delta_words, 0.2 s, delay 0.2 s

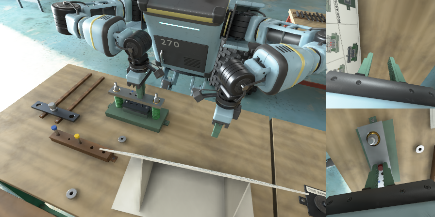R -69 486 562, 0 100 1, -35 1 -94, 13. L 196 484 394, 0 100 0, 35 0 94, 38. Base. Camera 617, 3 71 71, 100 -4 0

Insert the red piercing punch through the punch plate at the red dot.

R right 0 tipaway 0 open 12 L right 0 B500500500
